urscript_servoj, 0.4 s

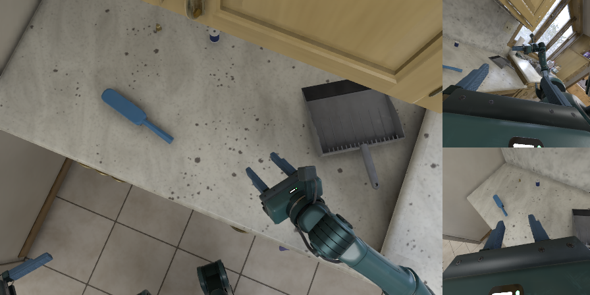R joints 99 100 -61 130 -85 68 28, 395 -362 338, 78 18 -59, 16 -98 -9, 50. L joints 46 37 -4 132 -72 67 17, 335 83 401, 13 -99 -7, -91 -15 38, 110. Torso joints 332. Camera 323 -230 1149, 17 -8 -98, -39 -92 1
servoj([1.7219, 1.7503, -1.0711, 2.2717, -1.4795, 1.1948, 0.4874]) # right
rq_move(138) # right
servoj([0.8072, 0.6460, -0.0729, 2.3009, -1.2508, 1.1612, 0.2927]) # left
rq_move(0) # left
set_torso([0.332])

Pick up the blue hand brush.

servoj([1.5485, 1.4549, -1.1766, 2.2734, -1.9416, 1.1442, 0.7452]) # right
servoj([0.8074, 0.6458, -0.0724, 2.3007, -1.2497, 1.1615, 0.2921]) # left
